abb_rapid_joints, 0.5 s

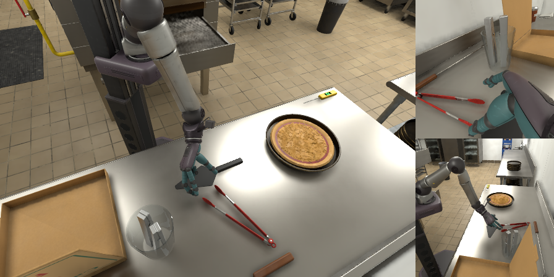R joints 50 59 18 109 41 -53 34, 479 -377 81, 65 -26 -71, -36 -93 0, 93, tips 15 -8 124, 24 99 126, 6 101 126, -10 40 67, -21 39 60. Torso joints 841. Camera 594 -727 772, -19 60 -78, 94 34 3
MoveAbsJ [49.7,59.1,17.7,108.7,40.6,-52.9,34.0], vmax, fine, tool0;
g_MoveTo 92.8;
Set_thumb [14.8,-7.6,124.4];
Set_index [23.8,99.5,126.3];
Set_middle [6.2,100.9,125.6];
Set_ring [-10.0,40.4,66.6];
Set_little [-21.4,39.4,59.8];
Set_torso [841.5];

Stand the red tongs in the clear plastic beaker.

MoveAbsJ [47.5,68.4,17.9,98.5,41.6,-53.4,32.1], vmax, fine, tool0;
g_MoveTo 78.0;
Set_thumb [14.9,2.0,124.5];
Set_index [23.8,99.5,125.2];
Set_middle [6.1,92.7,125.6];
Set_ring [-10.0,39.9,66.3];
Set_little [-21.0,39.6,59.0];
